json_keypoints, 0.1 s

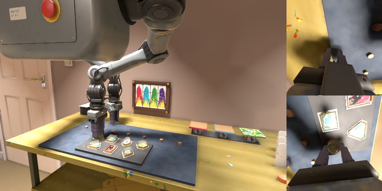R 271 106 47, 0 0 -100, -100 -1 0, 39. L 490 141 31, 0 -1 -100, -95 31 0, 25. Base. Camera -350 -341 387, 92 33 -20, 34 -94 2
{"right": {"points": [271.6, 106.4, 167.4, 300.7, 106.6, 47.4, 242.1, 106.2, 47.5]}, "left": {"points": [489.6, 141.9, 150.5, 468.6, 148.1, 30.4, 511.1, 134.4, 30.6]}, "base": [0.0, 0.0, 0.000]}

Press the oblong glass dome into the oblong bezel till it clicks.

{"right": {"points": [271.3, 106.3, 173.4, 281.6, 106.4, 53.4, 261.2, 106.3, 53.4]}, "left": {"points": [488.9, 142.6, 150.3, 479.5, 145.0, 30.3, 498.6, 138.9, 30.3]}, "base": [-0.1, 0.1, 0.000]}
